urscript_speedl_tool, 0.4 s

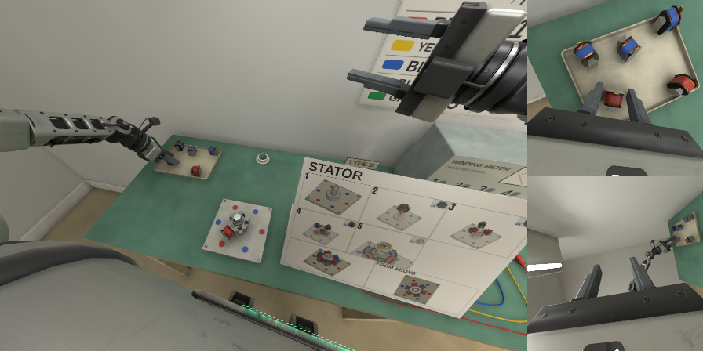R 145 85 294, -79 0 62, 0 100 -1, 50. L -357 495 487, 35 88 32, 68 0 -74, 42. Base. Head 18 51. Camera 1303, 0 78 63, 100 0 0

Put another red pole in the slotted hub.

speedl(in_tool([0.000, 0.000, 0.000, 0.00, 0.00, 0.00]), a=5) # right
rq_move(139) # right
speedl(in_tool([0.000, 0.000, 0.002, 0.00, 0.00, 0.00]), a=5) # left
rq_move(250) # left
set_base([0.000, 0.000, 0.000])
set_head([0.00, 0.00])
